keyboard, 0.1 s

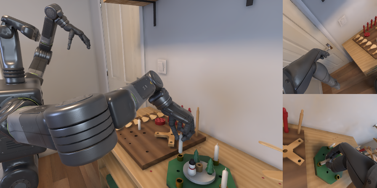R 127 312 527, 1 100 1, 99 0 -15, 5, tips 14 36 124, 24 56 125, 6 55 125, -10 43 56, -22 42 51. L -377 -16 1044, 0 100 0, -86 0 -52, 96, tips 15 12 123, 21 -106 124, 4 -106 125, -13 -107 122, -28 -104 102. Base. Camera 437, -1 27 96, 100 4 0

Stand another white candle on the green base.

R> f4 x5
